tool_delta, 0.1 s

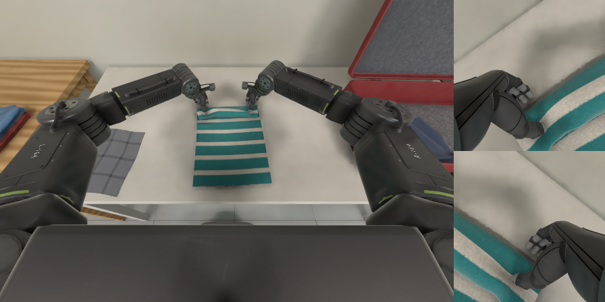R 97 504 514, -17 97 -20, -5 19 98, 42, tips 12 12 105, 17 67 105, 3 67 105, -10 67 103, -23 69 92. L -91 504 501, 19 97 -18, 5 -20 -98, 43, tips 13 -11 104, 18 -67 106, 3 -67 105, -11 -68 102, -24 -69 92. Base. Head 0 60. Camera 1285, 0 87 50, 100 0 0

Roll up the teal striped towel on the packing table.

R500500501500500500496t501503500i500498500m500497500r500497500l500499500 L500500501500500500495t499497500i500503500m500503500r500503500l500503500 B500500500 E500500
